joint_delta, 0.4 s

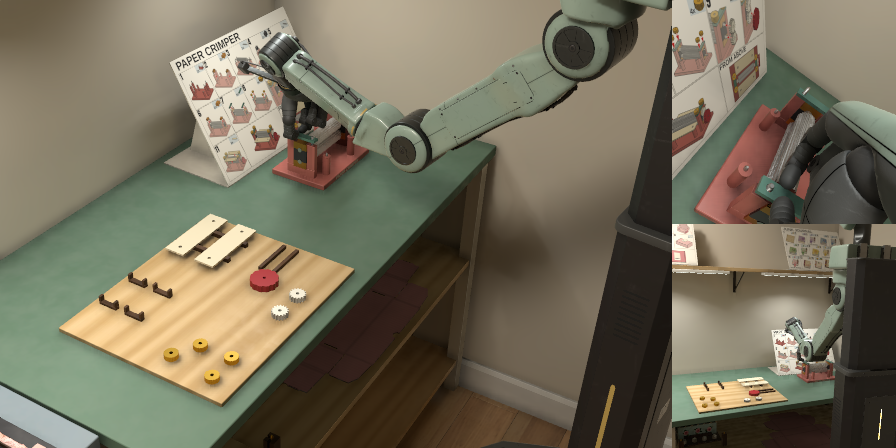R joints -1 40 69 -33 -103 77, 740 -95 108, 2 8 -100, 8 -99 -8, 2, tips 22 40 129, 25 70 131, 8 53 77, -13 52 68. Torso joints 637. Base. Camera -440 1326 1099, 50 -67 -55, -79 -62 3

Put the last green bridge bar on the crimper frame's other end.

R501497489502513508498t502507497i501492495m500501499r500500500 B500500500
